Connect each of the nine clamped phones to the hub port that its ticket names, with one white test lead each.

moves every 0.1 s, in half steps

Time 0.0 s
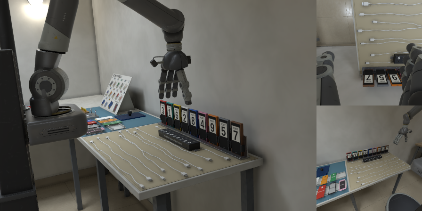C511 R515559581500600500462500593152t500408676i530590678m500590678r470590678e432443556

hold
B500500502
B500500507
B500500515
B500500523
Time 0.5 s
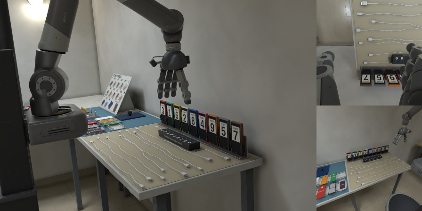C511 R515559584500600500460500592152t500408676i530590678m500590678r470590678e432443557

B500500530
R500500502 B500500536
B500500542
B500500549
B500500555
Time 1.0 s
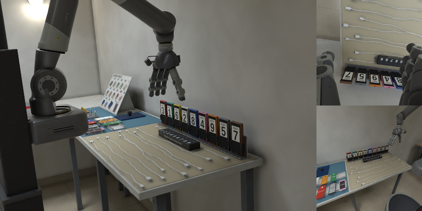C511 R506559605500600500445500584152t500408676i530590678m500590678r470590678e430443563

R498500502 B500500560
B500500564
B500500568
B500500572
B500500576
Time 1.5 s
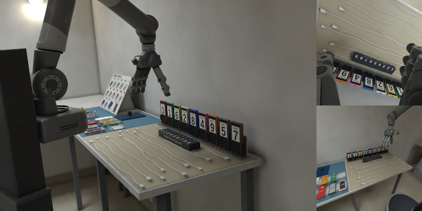C511 R487559633500600500426500567152t500408676i530590678m500590678r470590678e424443573

B500500579
B500500581
B500500582
B500500582
B500500582
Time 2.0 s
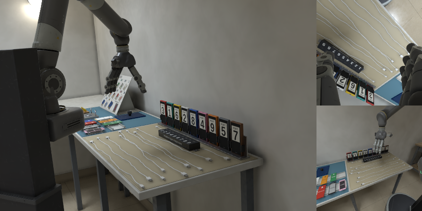C511 R455559660500600500409500541152t500408676i530590678m500590678r470590678e414443583

B500500582
B500500581
B500500579
B500500576
B500500573
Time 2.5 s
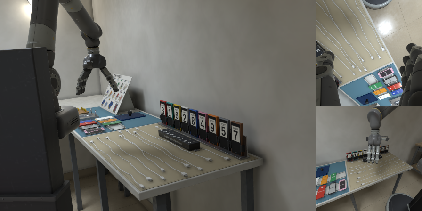C511 R418559674500600500401500511152t500408676i530590678m500590678r470590678e402443589

B500500569
B500500565
B500500560
B500500555
B500500549
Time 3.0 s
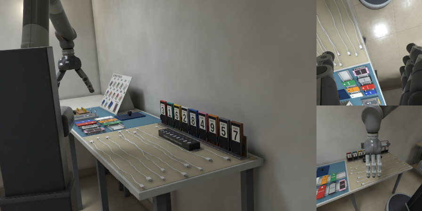C511 R387559677500600500401500488152t500408676i530590678m500590678r470590678e391443591

B500500543
R502500500 B500500536
B500500529
B500500522
R502500500 B500500515
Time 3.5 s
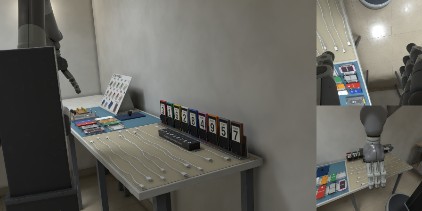C511 R372559676500600500403500476152t500408676i530590678m500590678r470590678e385443591

B500500508
R502498500 B503500503
B513500500
B527500499
B541500499
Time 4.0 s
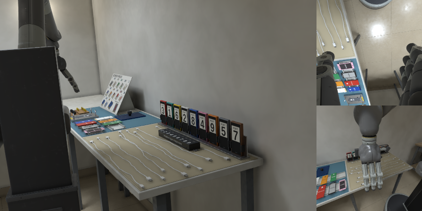C511 R369559684500600500403500475152t500408676i530590678m500590678r470590678e383443596

B550500500
B556500500
B559500499
B558500499
B553500500
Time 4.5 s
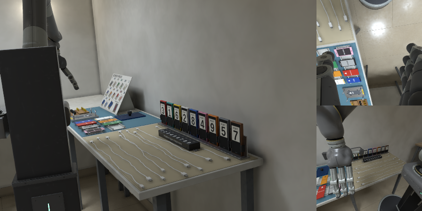C511 R362559715500600500403500476152t500408676i530590678m500590678r470590678e376443625

B544500500
B533500500
B519500500
B506500498
B500500491
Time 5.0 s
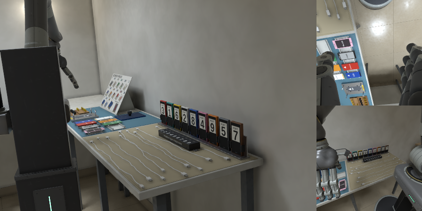C511 R359559726500600500403500476152t500408676i530590678m500590678r470590678e372443640

R502498496 B499500480
R502502502 B500500467
B500500456
R504500500 B500500447
B500500439
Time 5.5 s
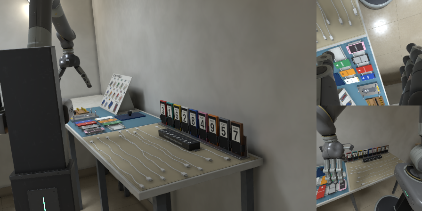C511 R380559727500600500400500491152t500408676i530590678m500590678r470590678e378443640

B500500433
B500500428
B500500424
R502498498 B500500424
B500500425
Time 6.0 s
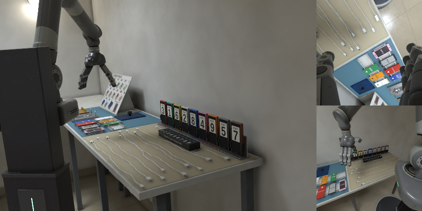C511 R417559721500600500402500520152t500408676i530590678m500590678r470590678e391443638

B500500428
B500500432
B500500439
R498500500 B500500448
B500500458
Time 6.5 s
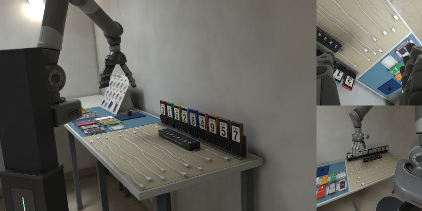C511 R445559707500600500409500542152t500408676i530590678m500590678r470590678e401443633

B500500468
R498500502 B500500480
B500500491
R498500502
hold
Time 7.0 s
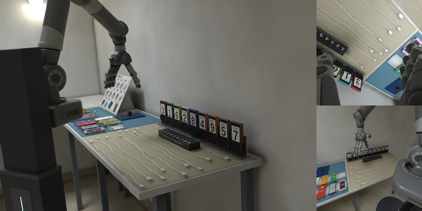C511 R451559704500600500412500547152t500408676i530590678m500590678r470590678e403443631

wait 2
Ri500502499r500502499
Ri500510495r500510495
Ri500520490r500520490
Ri500523487r500523487
Ri500524484r500524484
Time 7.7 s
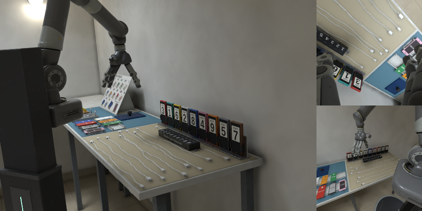C511 R451559704500600500412500547152t500408676i530608670m500590678r470608670e403443631

hold
Ri500510492r500510492
hold
hold
R500500500500524500500t500508500i500501499m500493500r500501499
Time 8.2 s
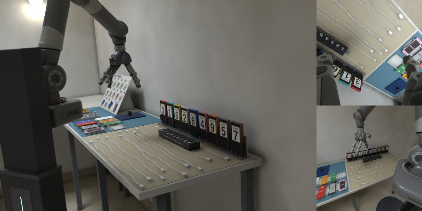C511 R451559704500600500412500547152t500407676i530624658m500590678r470624658e403443631

R500500500500546500500t500512500m500488500
R500500500500534500500t500511500m500489500
Rt500509499m500490499
Rt500508499m500489499
Rt500507500m500489500
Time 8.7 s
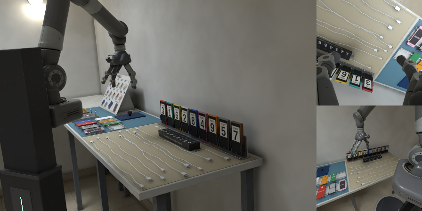C511 R451559704500600500424500565130t500421676i530624657m500575678r470624657e403443632

Rt500507500m500488500
Rt500507500m500487500
R502500498t500507500m500488500
R506502496500500498500t500508499m500488500
R512506493498502496500t500508499m500488499
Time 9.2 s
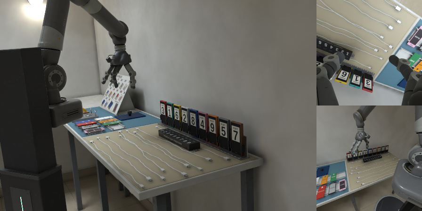C511 R451559704501600500424500565100t500432676i530624657m500555678r470624657e403443632

R519508489496502494500t500509500m500488495
R525510485496502492500t500509500m500488489
R529512482497502490500t500510500m500487483
R535514478497504488500t500510500m500489487
R541514474495504486500t500510499m500489493e496502508
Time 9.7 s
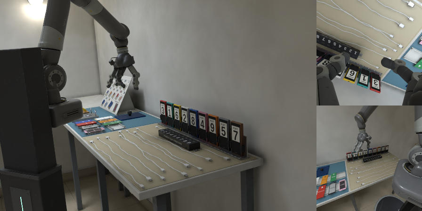C511 R459562699509600497426509567066t500445676i530624657m500534662r470624657e404443632

R546514470495502484500t500512492m500491498e493502510
R548514468493502482500t500512488m500494500e495500510
R552514465493504480500t500512484m500496500e497502510
R556514465495502480500t500512488e497502510
R558514463495500480500t500509493e497502510
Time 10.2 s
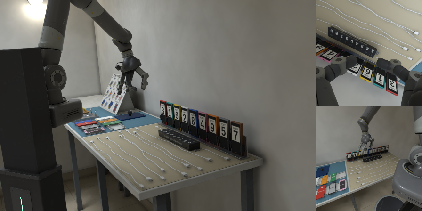C511 R473567690525596490431525568038t500464660i530624657m500525660r470624657e403444635

R558510459493500478500t500507498e497502510
R558508457493500478500t500505500e495502510
R558504459495498476500t500494503m500499499e493502512
R558504459495496476500t500503500m500499500e491502512
R556502461495494478500m500499500e491504512
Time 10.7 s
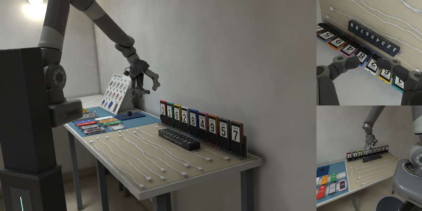C511 R490568678544588486437542565033t500468659i530624657m500524660r470624657e402444638

R552500461495494478500m500501500e491504512
R548498463497492480500m500501500e489502513
R542496462497492482500t500502500e487502513
R538496464497490482500e487502513
R532498466497488484500e485502513
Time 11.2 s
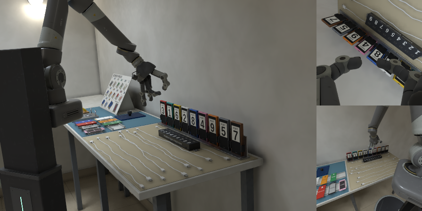C511 R503568668560579487441555559029t500473658i530624657m500525660r470624657e399445641

R526498467499488488500e483502513
R518498469499488490500e483502513
R513504473502488494500e485506521
R513514483508492498500e488512535
R514520493514496503500e494520546
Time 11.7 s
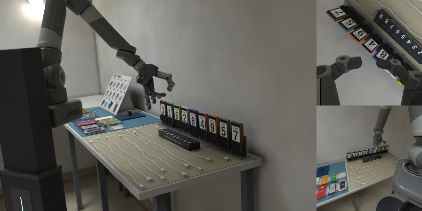C511 R508569660566575495439558554028t500473658i530624657m500525660r470624657e396447647

R512522497516500505500
R506520496516502507500e493526552
R500516494516502509500e493526550
R498514492513502511500e491528550
R494510492513502511500e489530548
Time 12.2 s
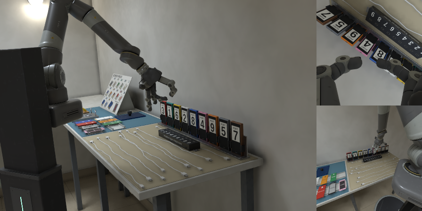C511 R509574659561579506436545562028t500473658i530624657m500525660r470624657e394454661

R489506489513504513500e488530545
R485502489511504513500e488532545
R483500487509506515500e486532543
R479498487507506514500e486532541
R475494487507506514500e484532539
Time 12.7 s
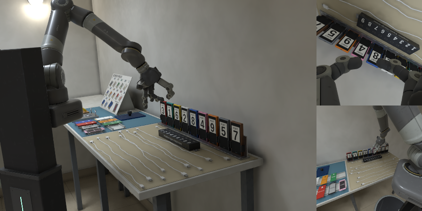C511 R505575656551585512434530569028t500473658i530624657m500525660r470624657e390462673

R471490486505508516500e484534537
R471490488505510516500e484534535
R474490493505510514500e486536535
R482490503507512512500e488542537
R489492511507514510500e492544536
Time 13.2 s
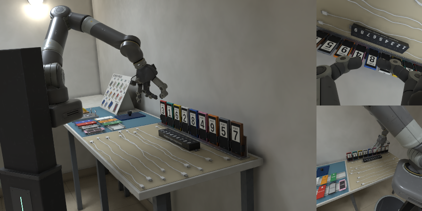C511 R497572654540591513438516577028t500473658i530624657m500525660r470624657e386472683

R493494518508514508500e494542534
R495496520508512506500e494542532
R495496520508512506500e497540528
R495496518506510506500e497538526
R493496516506510506500e497534522
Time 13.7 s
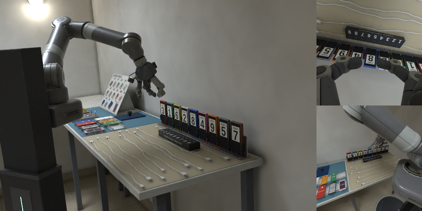C511 R495571659536592514447507585028t500473658i530624657m500525660r470624657e384484691

R493498516506508506500e497532520
R493498514504508504500e497530516
R495498512502506504500e497526514
R495498512502504504500e499524512
R495498510504504504500e499520510
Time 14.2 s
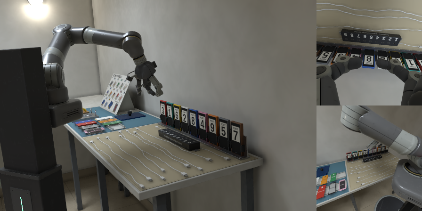C511 R493570663533593515453502588028t500473658i530624657m500525660r470624657e383492696

R496500506502504504500e500516508
R496500504502504502500e500514506
R498500504e500512506
R498500504500502502500
hold
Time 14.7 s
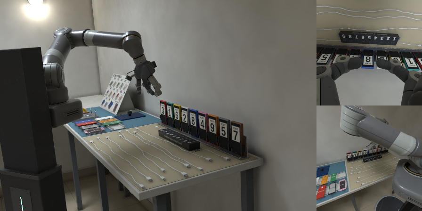C511 R492570665531594515456500590028t500473658i530624657m500525660r470624657e383496698

hold
R495506516
R488510533502500500500
R481516549508504502500
R479518555518510507500e482486493
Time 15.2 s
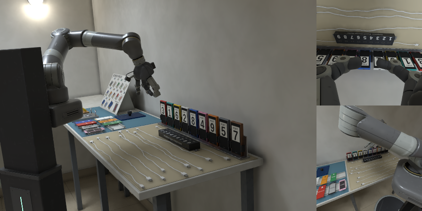C511 R490572671530594517457497590028t500473658i530624657m500525660r470624657e379496698

R481518551529516514500e505466484
R484516545537520518500
R486516537539520520500
R488514533541518522500
R488514535541518524500
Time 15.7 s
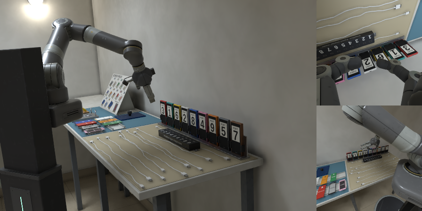C511 R485577684521588542477462590028t500473658i530624657m500525660r470624657e386483691

R488514535541516526500e564454463
R486516535539516526500
R486518535537514528500
R486518539536512532500
R488518539536512534500
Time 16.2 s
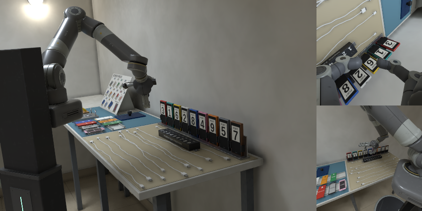C511 R482581694509574567501433574028t500473658i530624657m500525660r470624657e404473680

R486518543534510534500e582500472
R484520545532508536500e579512478
R483522549528508540500e575518480
R483524549524508543500e569524482
R483524553518506545500e559528487
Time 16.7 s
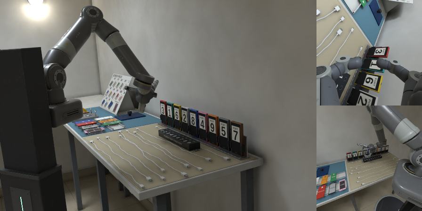C511 R477586709494549587537420548028t500473658i530624657m500525660r470624657e424476674

R481526555514506547500e550530493
R481526557508508546500
R479526557499508548500
R479526555491508548500
R481526553488510545500
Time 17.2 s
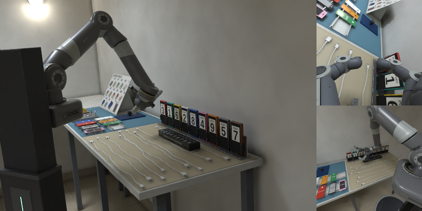C511 R472593725480540590572444540028t500473658i530624657m500525660r470624657e433482673

R481524551484514541500
R483520549480516539500e479504519
R481520549476516539500e471502522
R481522547472518537500
R486520545472520533500
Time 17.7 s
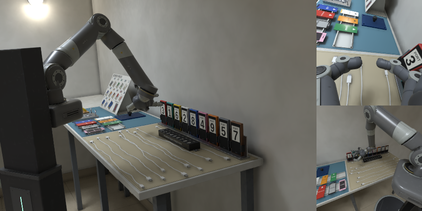C511 R467600739476549584593485535028t500473658i530624657m500525660r470624657e429484678

R486518545470522530500
R481522547470524528500
R481526549471524526500
R479536553475520521500e464518532
R481544557483514511500
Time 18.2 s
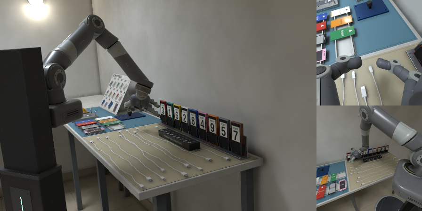C511 R462607752477563574597518514028t500473658i530624657m500525660r470624657e420485684

R484544543492508506500
R491536524
R500518506
R500506500500500498500
hold
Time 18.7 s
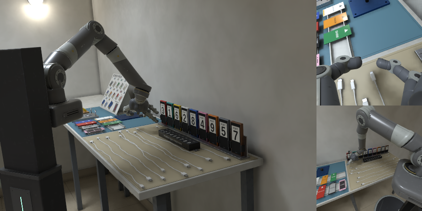C511 R460615759478565572597521510028t500473658i530624657m500525660r470624657e419491688

hold
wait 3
R502498500
hold
hold
hold
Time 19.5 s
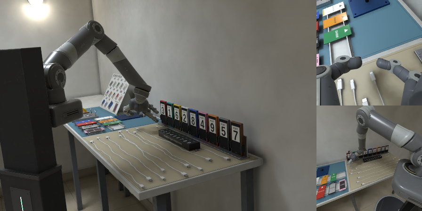C511 R460615759479566572597521510028t500473658i530624657m500525660r470624657e419491688

R500516498
R500532498
R500532500
R500520500
R500514500
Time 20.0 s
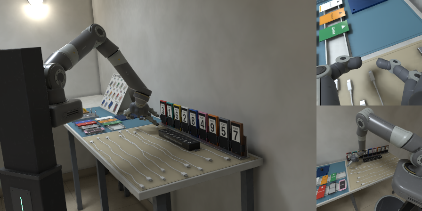C511 R460621759478565572597521510028t500473658i530624657m500525660r470624657e421495689

R498512500e496512508
R496508504
R489506509
R481504521
R472502531
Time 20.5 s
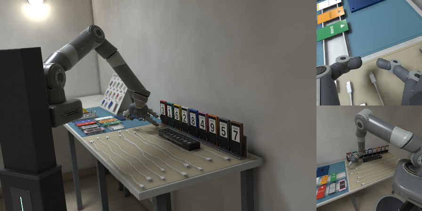C511 R459622760480566572598519510028t500473658i530624657m500525660r470627654e418496691

R462502540r500497503
R455502548r500496504
R455500552r500498502e469508514
R451498553e463508516
R449500555e471504510
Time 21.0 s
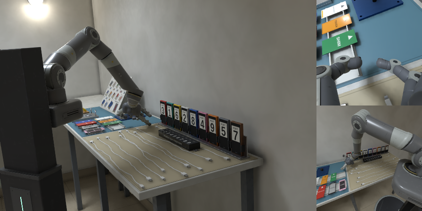C511 R447622774478566572597521510028t500473658i530624657m500525660r470624657e411498694

R451500553e488500503
R455500550r500501499e490500503
R460498546e492502504
R462500540e500500500
R470498532
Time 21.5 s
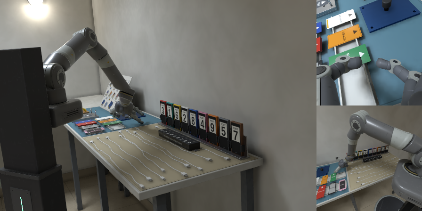C511 R435623788478566572597521510028t500473658i530624657m500525660r470625657e409498695

R483498521
R487500511
R494500506
R500496502
R500488500
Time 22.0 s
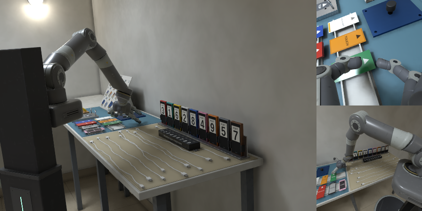C511 R432622791479566572597520510028t500473658i530624657m500525660r470625657e407498696

R500474500
R500462500
R500456498
R500472498
hold
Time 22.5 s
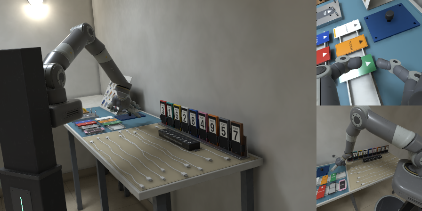C511 R432614791479565573597520510028t500473658i530624657m500525660r470625657e407492693

hold
hold
R502484498
R504470492
R515460475e497466482
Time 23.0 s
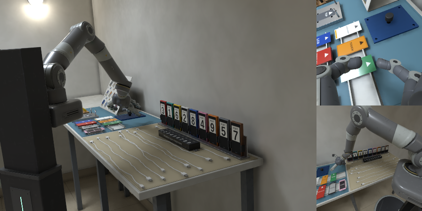C511 R432611790479565573597520510028t500473658i530624657m500525660r470625657e406489691

R528460455e505462476
R546466434500494500500e526466471
R560482417500488500500e544478470
R569500408500478502500e561496475
R567514407500470502500e571516482
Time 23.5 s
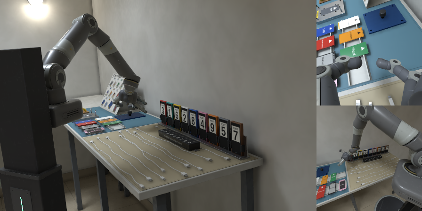C511 R445604771473565571596520519028t500473658i530624657m500525660r470625657e414482684

R565528409500468502500
R563540413498468500500
R552548427498474500500
R537550448500482502500
R522544471
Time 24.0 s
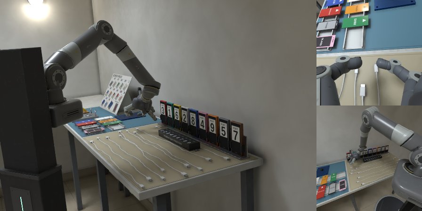C511 R458613751457566562589520541028t500473658i530624657m500525660r470625656e433493681

R511536485500498500500
R504518494
hold
hold
R500500500
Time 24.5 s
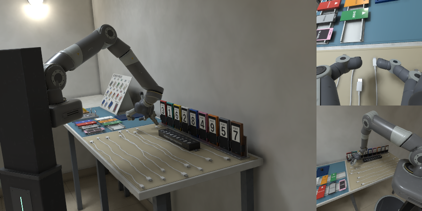C511 R460619748455565561588521543028t500473658i530624657m500525660r470625656e435497681

hold
R498500500
R498502500
R498504502
R500506500
R500506500
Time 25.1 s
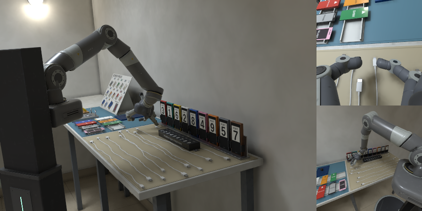C511 R460620748455565561588521543028t500473658i530624657m500525660r470625656e435497682

R500506500
R500506500
R500508500
R500508500
R500508500
